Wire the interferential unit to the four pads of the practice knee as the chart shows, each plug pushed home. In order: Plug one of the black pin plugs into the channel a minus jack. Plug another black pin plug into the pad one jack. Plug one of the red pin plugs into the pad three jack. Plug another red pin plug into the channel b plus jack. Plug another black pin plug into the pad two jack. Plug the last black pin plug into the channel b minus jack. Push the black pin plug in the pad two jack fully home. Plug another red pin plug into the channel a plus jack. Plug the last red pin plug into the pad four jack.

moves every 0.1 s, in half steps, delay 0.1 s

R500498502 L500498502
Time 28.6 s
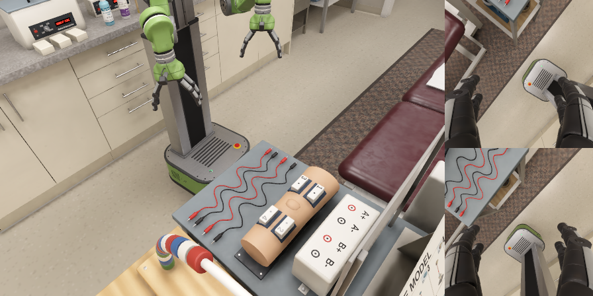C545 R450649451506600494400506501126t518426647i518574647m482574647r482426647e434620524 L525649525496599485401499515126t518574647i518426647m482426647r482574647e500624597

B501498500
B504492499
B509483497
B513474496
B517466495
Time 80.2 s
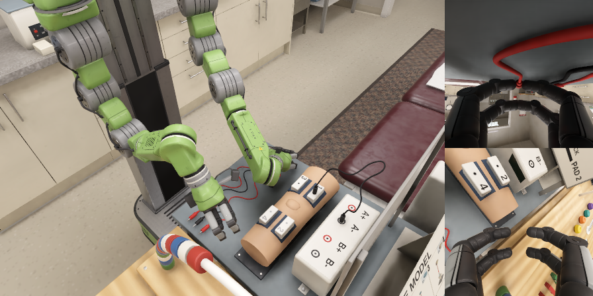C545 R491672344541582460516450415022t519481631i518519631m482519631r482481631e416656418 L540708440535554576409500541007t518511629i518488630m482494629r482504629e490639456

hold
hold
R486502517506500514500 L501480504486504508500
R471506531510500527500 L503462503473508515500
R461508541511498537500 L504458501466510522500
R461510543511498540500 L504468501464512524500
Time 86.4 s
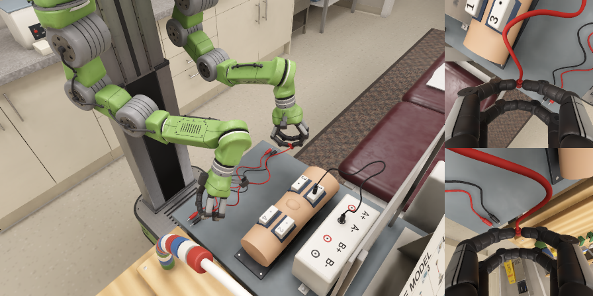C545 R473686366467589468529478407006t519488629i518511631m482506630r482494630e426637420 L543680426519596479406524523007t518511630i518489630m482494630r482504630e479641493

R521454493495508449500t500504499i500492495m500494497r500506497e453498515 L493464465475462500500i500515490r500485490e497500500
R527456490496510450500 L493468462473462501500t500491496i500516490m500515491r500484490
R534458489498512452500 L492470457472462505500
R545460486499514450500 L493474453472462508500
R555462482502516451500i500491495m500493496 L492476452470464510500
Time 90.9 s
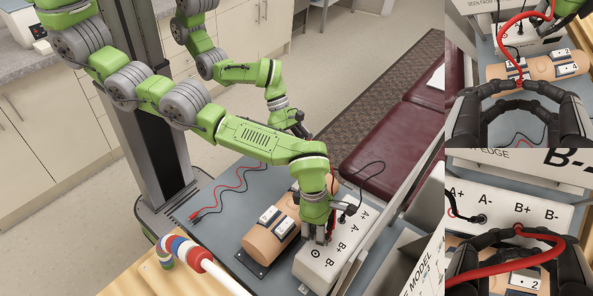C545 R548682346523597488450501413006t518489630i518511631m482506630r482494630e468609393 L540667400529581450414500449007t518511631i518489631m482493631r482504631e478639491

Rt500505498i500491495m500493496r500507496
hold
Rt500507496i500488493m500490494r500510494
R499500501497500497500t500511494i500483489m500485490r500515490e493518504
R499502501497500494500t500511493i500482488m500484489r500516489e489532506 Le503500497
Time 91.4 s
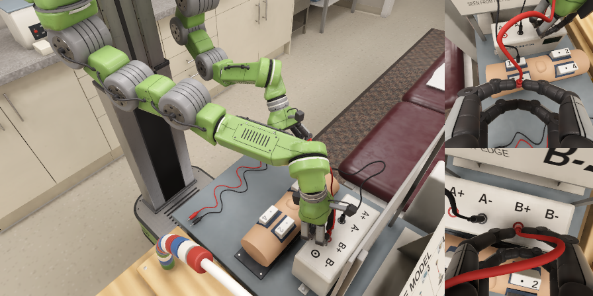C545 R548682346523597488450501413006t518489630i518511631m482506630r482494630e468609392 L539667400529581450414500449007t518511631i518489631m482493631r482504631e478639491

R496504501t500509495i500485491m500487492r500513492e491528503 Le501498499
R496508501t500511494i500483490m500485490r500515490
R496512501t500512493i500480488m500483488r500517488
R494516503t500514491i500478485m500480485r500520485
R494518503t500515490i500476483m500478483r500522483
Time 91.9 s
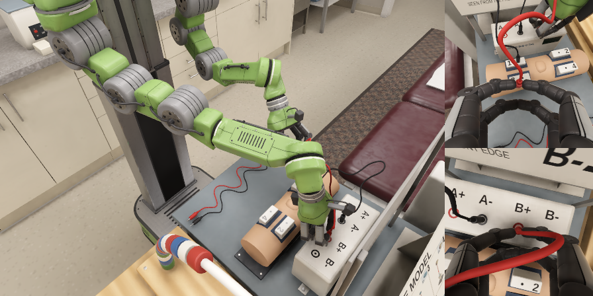C545 R548683346526596487450501413006t518489630i518511631m482506630r482494630e466614393 L539667400529581450414500449007t518511631i518489631m482493631r482504631e478639491

R494522503t500517489i500474481m500477481r500523481
R493526504
R491530506
hold
R491520503
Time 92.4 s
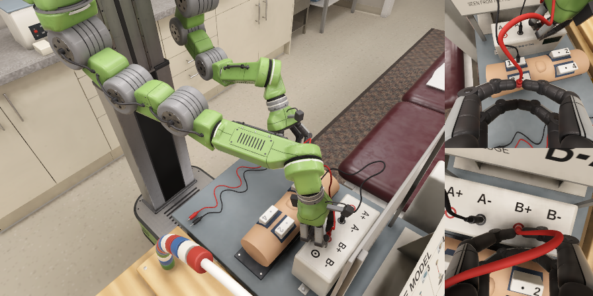C545 R549684346527595486450501413006t518489630i518511631m482505630r482495629e466615394 L539667400529581450414500449007t518511631i518489631m482493631r482504631e478639491

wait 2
R494512503
R496504501t501516489i500474482m500478483r500522483
R496498501
R496494501
hold
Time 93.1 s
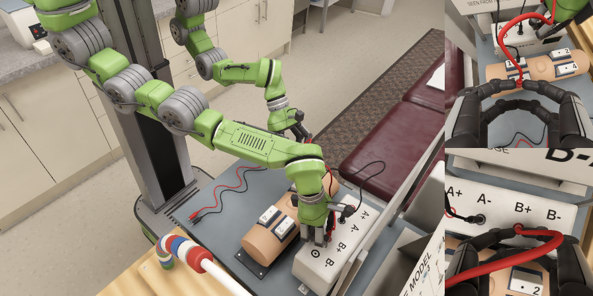C545 R548684346526596487450501413006t519489630i518511631m482505630r482495629e466615393 L540667400529581450414500449007t518511631i518489631m482493631r482504631e478639491

hold
hold
Rt499515490i500476483m500480485r500520485
R497498503t499513491i500479485m500482487r500518487
R497502503t499506495i500489492m500494494r500506494
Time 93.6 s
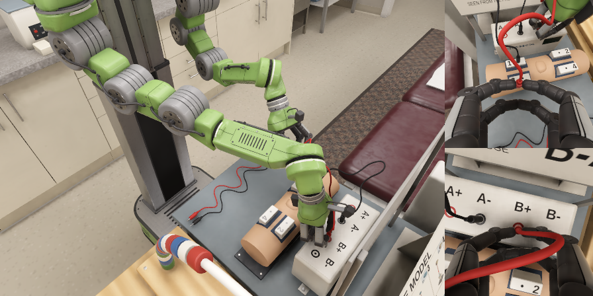C545 R548684346525596487450501413006t519489630i518511631m482505630r482495629e466614393 L539667400529581450414500449007t518511631i518489631m482493631r482504631e478639492

R496504501t500497499i500502498m500507500r500493500
R496504501t500494500i500507499m500512501r500488501
Rt500493502i500508500
Ri500507501
R490484501t500498501i500503501
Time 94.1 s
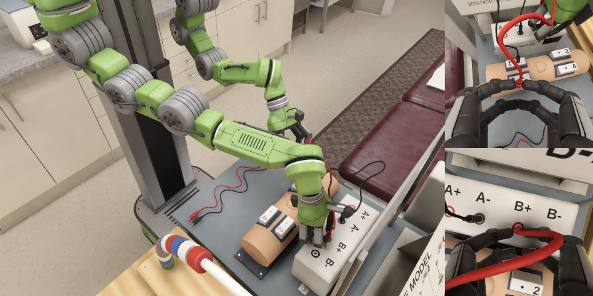C545 R548685346525596487450501413016t518484630i518515630m482514630r482486630e466615393 L539667400529581450414500449007t518511631i518489631m482493631r482504631e478639492

R476458498i500500501e477512505
R456434490t500501499i500499500m500501500r500499500e467518501
R439424475e460508497 Le503508497
R427428462499498501500t500499500i500501500m500502500r500498500e456500490 Le504514496
R418440454499496501500t500499500
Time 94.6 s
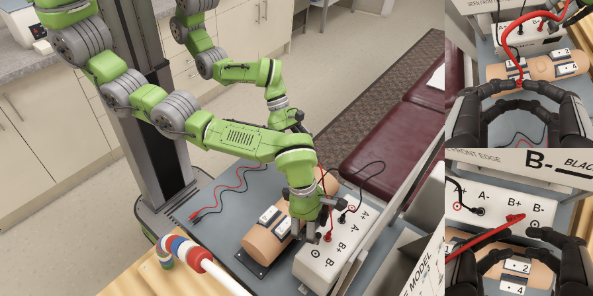C545 R539671343526596486450501413019t518482631i518518631m482517631r482483630e457618394 L539667400529581450414499449007t518511631i518489631m482493631r482504631e478640491

R411458458491488503500 L500502497
R404480476480474503500i500501500 L500510492
R402500498473464504500 L502514487
R408510512470460504500 L502518484
R418516522469460505500 L502520482
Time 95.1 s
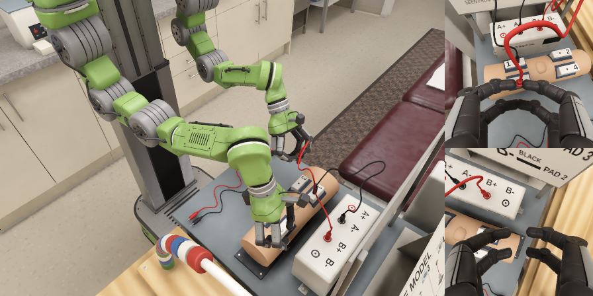C545 R518665336528594479465489407022t518481631i518519631m482519631r482481631e443627397 L540669398529582450414500449007t518511631i518489631m482493631r482504631e479640490

R423520525467460504500 L503520480
R428522526467460504500 L504518482t500496498i500509495m500509495r500491494
R429524528469460505500 L503516486i500508495m500508495r500492495
R437522528472462505500 L502512487
R447518523477468503500 L502510490
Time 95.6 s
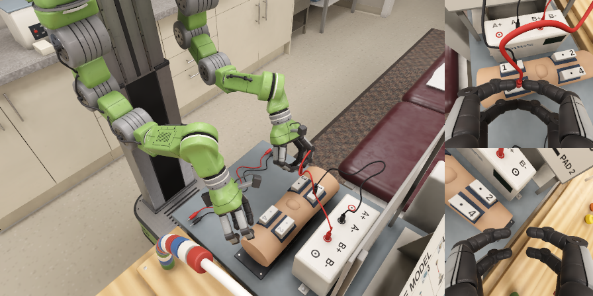C545 R498669341536586464500461408022t518481631i518519631m482519631r482481631e422643413 L541674393529582450414500449007t518511631i518489631m482493631r482504631e481641487

R464512518484480501500 L500508494
R483508508493490501500
hold
R500500500500500500500
hold
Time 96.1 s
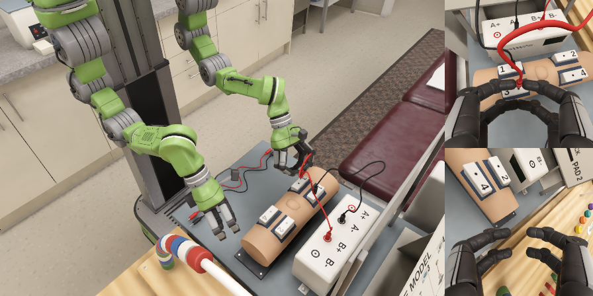C545 R491672345541582460516451415022t518481631i518519631m482519631r482481631e413648420 L541676391529582450414500449007t518511631i518489631m482493631r482504631e481642486

hold
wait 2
L499498501
hold
hold
L496508504500500503500
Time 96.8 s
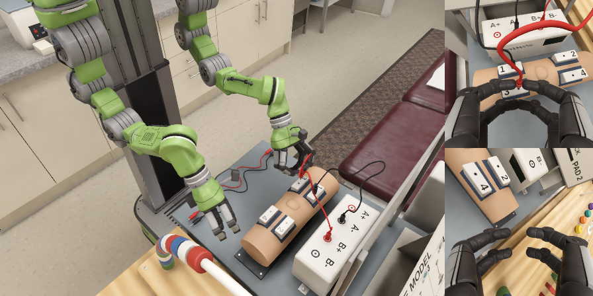C545 R491672345541582460516451414022t518481631i518519631m482519631r482481631e413648420 L541676391529581450414500449007t518511631i518489631m482493631r482504631e481642486

L494518508501500507500
L496520507501500507500
L499516504
L499512501
L499510501
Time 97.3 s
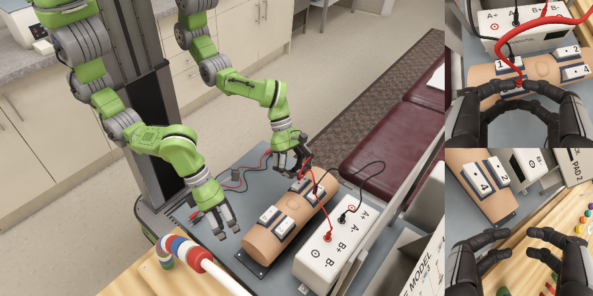C545 R491672345541582460516451414022t518481631i518519631m482519631r482481631e413648420 L540680392526583450414497449007t518511631i518489631m482493631r482504631e481642486

L499508501
L499508501
L499508501
L500508503
L500508503i500509495m500509495r500491494
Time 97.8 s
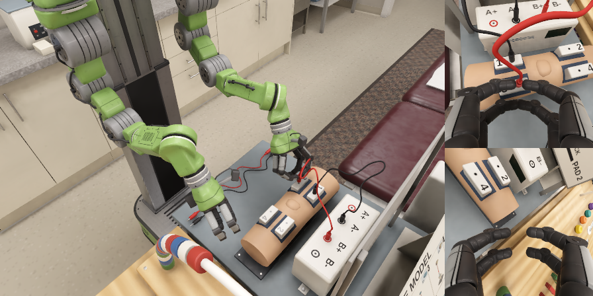C545 R491672345541582460516451414022t518481631i518519631m482519631r482481631e413648420 L540682392526583450414497449007t518511630i518488630m482493631r482504631e481643486

Lt500495497i500510494m500510494r500490493
Lt500494497i500512493m500512493r500488492
Lt500493496i500513492m500513492r500487491
Lt500490495i500517490m500517489r500483488
L497506503t500486491i500523483m500523482r500477481
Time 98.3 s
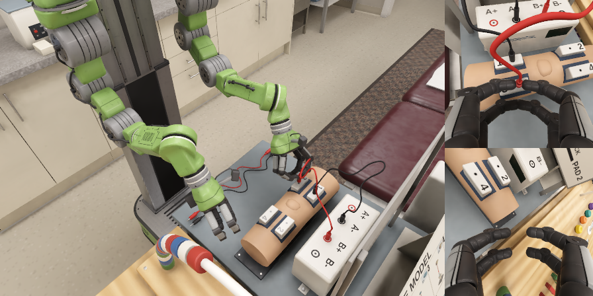C545 R491672345541582460516451414022t518481631i518519631m482519631r482481631e413648420 L541683392526583450414497449006t518511630i518489630m482494631r482504631e481643487

L497508503t500485490i500524482r500476480
L497510503m500524481
L497514503
L499516501i500525482
L497516503
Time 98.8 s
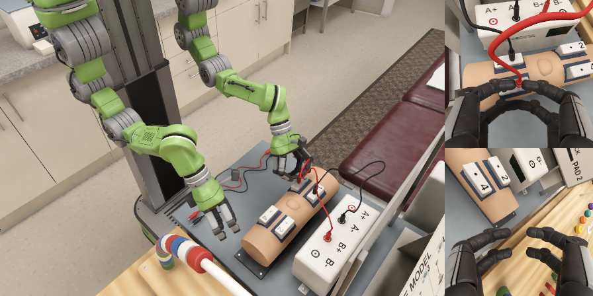C545 R491672345541582460516451414022t518481631i518519631m482519631r482481631e413648420 L540684392526582450414497449006t518511630i518488630m482494630r482504631e481643487

L496520504
L496524504
L497528506
L497530506
Lt500484490i500524483
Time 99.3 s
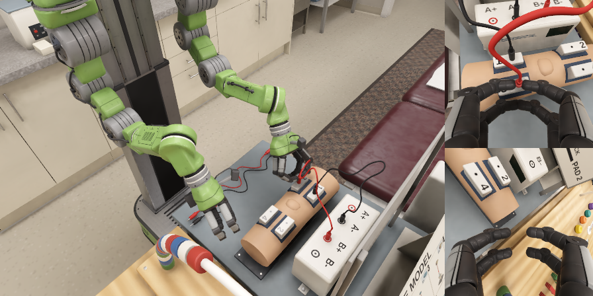C545 R491672345541582460516451414022t518481631i518519631m482519631r482481631e413648420 L540685392527582449414497449007t519511629i518488630m482494630r482504631e481644487

L497524506
hold
hold
R501498501 L499512504
L497504503
L499498501
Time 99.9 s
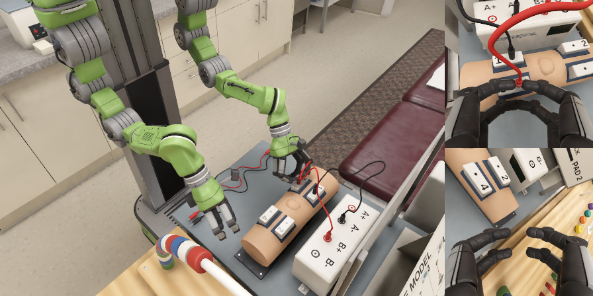C545 R491672345541582460516451414022t518481631i518519631m482519631r482481631e413648420 L540685392527582450414497449006t519511630i518488630m482494630r482504631e481644487

L499494501
hold
Lt500488492i500520487m500519487r500481486
Lt500490494i500517490m500516490r500483489
Lt500493495i500514492m500513492r500487491
Lt500494496i500511494m500511494r500489493
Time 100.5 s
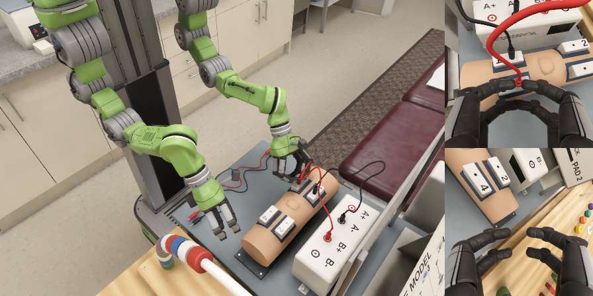C545 R491672345541582460516451414022t518481631i518519631m482519631r482481631e413648420 L540685392526583451414497449006t519510630i518488631m482494630r482504631e481644487

L499500501t500498499i500504498m500504498r500496498
L499504501t500501500i500499500m500501500r500499500
Lm500499500r500501500
Lt500502500i500498500m500499499r500501499
Lt500503500i500498500m500498499r500502499
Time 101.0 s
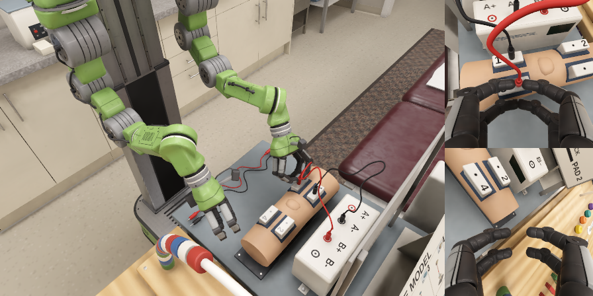C545 R491672345541582460516451414022t518481631i518519631m482519631r482481631e413648420 L540685392526583450414497449009t519512630i518487631m482493631r482506632e481644487

L499496504t500506500i500494500m500493499r500506499
L491476520501502499500t500506500i500493500m500491500r500511500
L484454538503504497500t500503500i500496499
R497498503 L485434559510510493500i500500499
L492424569519518487500m500498500
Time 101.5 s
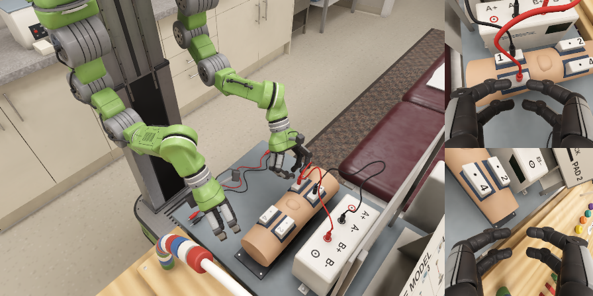C545 R491672345541582460516451414022t518481631i518519631m482519631r482481631e413648420 L539681396526583451413498450021t519518630i518481631m482485631r482515631e479643490

L505426571527526482500t500501500i500500501m500498500r500503499
L516438565533530479500i500499500m500498500r500502499e506486497
L523452558536532479500i500499500e511492489
L522462554537532481500e511494486
L516474557538532485500e511492486
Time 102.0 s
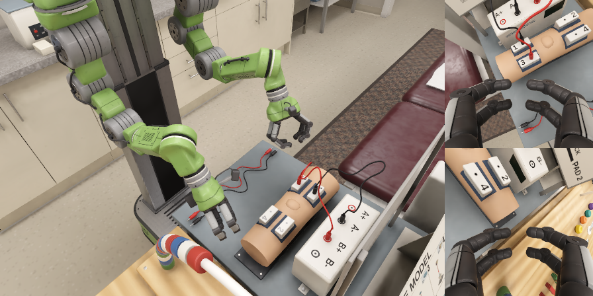C545 R491672345541582460516451414022t518481631i518519631m482519631r482481631e413649420 L541665413530588464406521473022t519519630i518481631m482481631r482519630e478639492

L506486561541532491500e509494489
L495500564544530496500e507496490
L488514565547526502500e506494492
L481530563548524509500e504494493
L474540562547522513500
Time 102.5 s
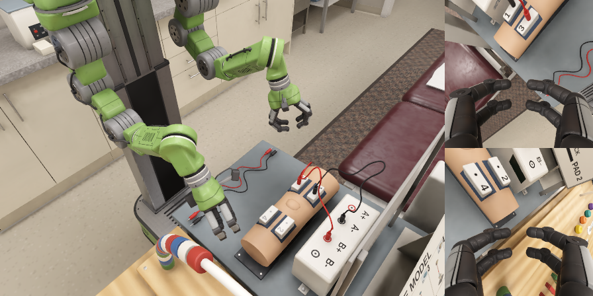C545 R491672345541582460516451414022t518481631i518519631m482519631r482481631e413649420 L542663430530595489405531509022t519519630i518481630m482481631r482519630e480638491

L471550559548518515500
L470558555549516513500
L473568546551512512500
L478578538551510506500
L486582525547508499500
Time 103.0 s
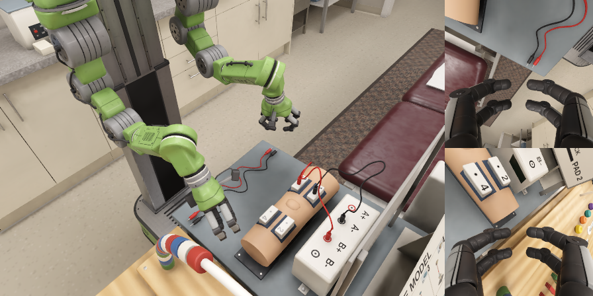C545 R491672345541582460516451414022t518481631i518519631m482519631r482481631e413648420 L535677445520594526406510534022t519519630i518481630m482481631r482519630e479636490

Re501502499 L491580514541504496500e510512468
L496568504531502495500e513506465
L500550500521502493500e510504470
L500528500e506504483
L499508501501500499500
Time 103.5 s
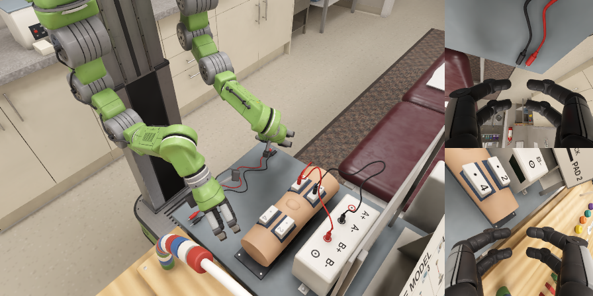C545 R491672345541582460516451414022t518481631i518519631m482519631r482481631e413648420 L533696449524579556408500539022t519519630i518481630m482481631r482519630e482638482

hold
hold
hold
hold
L500500500
L500502500
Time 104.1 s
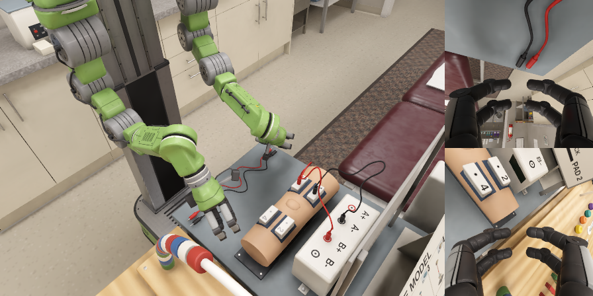C545 R491672345541582460516451414022t518481631i518519631m482519631r482481631e413648420 L533697449524579557408500539022t519519630i518481630m482481631r482519630e482638481

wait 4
L499498501
hold
hold
hold
L497510500511500494500
L497520497521500490500
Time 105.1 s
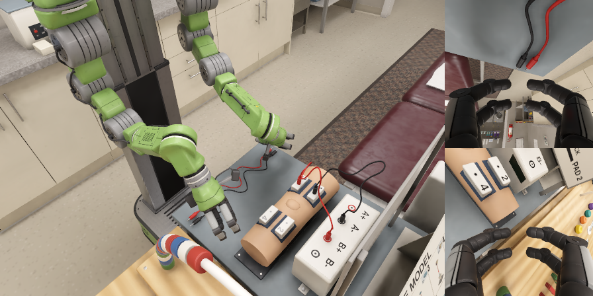C545 R491672345541582460516451414022t518481631i518519631m482519631r482481631e413648420 L533697449524579557408500539022t519519630i518481630m482481631r482519630e482638481

L497526497526500489500
L497528497526500489500
L496530499524500490500
L497530500521502490500
L499526501516502493500
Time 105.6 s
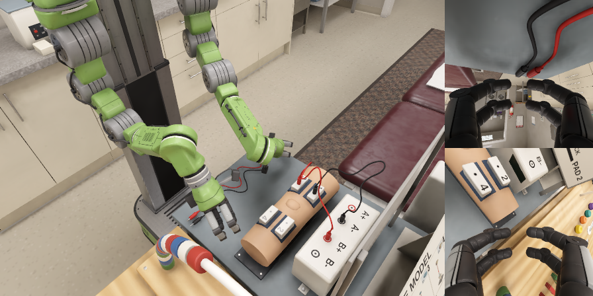C545 R491672345541582460516451414022t518481631i518519631m482519631r482481631e413648420 L533703449530562572408500539022t519519630i518481630m482481631r482519630e485639470

L500520503509500494500
L497518506503500497500t500498502i500503500m500503500r500498500
L499516507501500499500t500497503i500505500m500505500r500495500
Lm500505500
L500512511t500500504i500505500m500505500r500495500
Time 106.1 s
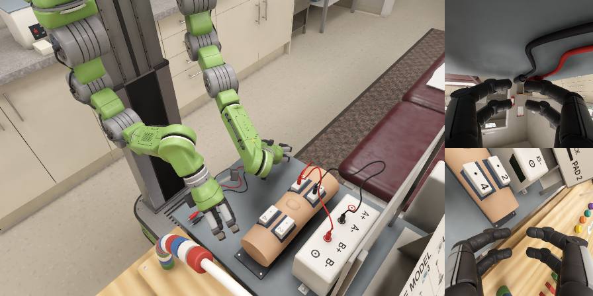C545 R490672345541582460516451414022t518481631i518519631m482519631r482481631e413648420 L533706447533555577408500539015t518513627i518483631m482483631r482518630e486640464

Lt500499502i500505500m500505500r500495500
Lt500498501i500505500m500505500r500495500
Lt500502501i500500499m500505500r500495501
Li500499499m500505499r500495500
Lm500505500r500495500
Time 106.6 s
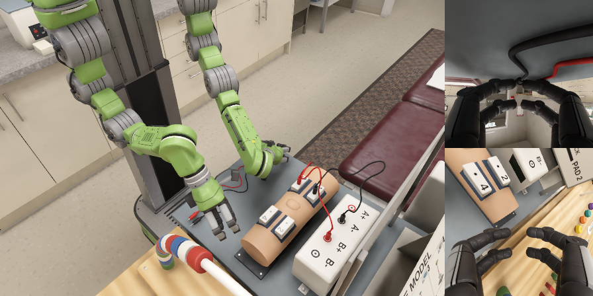C545 R491672345541582460516451414022t518481631i518519631m482519631r482481631e413648420 L533707448533555577408500539009t518512630i518487631m482490631r482510631e486640465

Lm500505500r500494500
Lm500505500r500495500
Lt500499500m500501499r500499499
Lt500495498i500507497m500507495r500493495
Lt500491496i500512494m500513491r500487491
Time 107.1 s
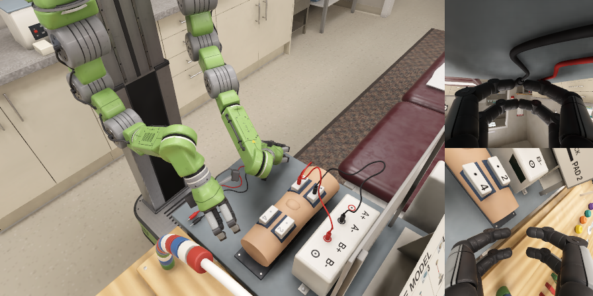C545 R491672345541582460516451414022t518481631i518519631m482519631r482481631e413648420 L533707448533554577408500539011t518513630i518486630m482494632r482506632e486641465

Lt500490495i500516492m500516489r500484489
Lr500484489
Lm500516490
Lt500491495i500515491
hold
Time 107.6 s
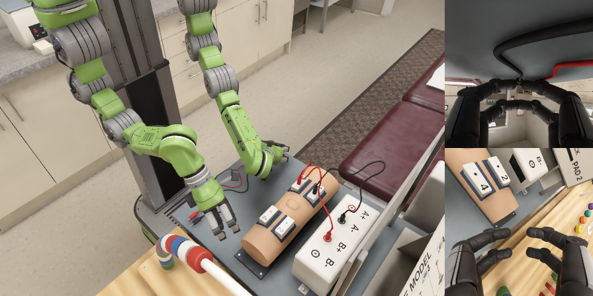C545 R491672345541582460516451414022t518481631i518519631m482519631r482481631e413648420 L533707448533554577408500539006t518511629i518488630m482495630r482505631e486641465

R497498506500500503500 L500500506499500501500
R484502518503500511500 L501484504487504507500
R470506532508500523500 L504466501474506514500
R457506545511500534500 L506458497464510521500
R450510552511500540500 L507466496462514524500
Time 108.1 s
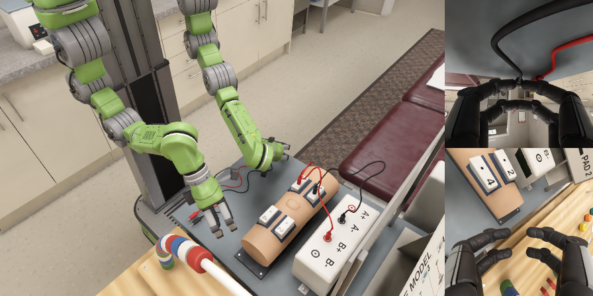C545 R488673348535586463519454413022t518481631i518519631m482519631r482481631e413647421 L534704448532563571409499542006t518511629i518488630m482495630r482506631e484640471

R447514552512500541500 L507476493463516525500
R450518549514500543500 L509482492463516525500
R453520546512500544500 L509486492463516525500e491512542
R454524545511500545500e508490500 L509488492464518524500e491512540
R454526545509500544500 L509490492464518524500t500492496i500514492m500514491r500485491
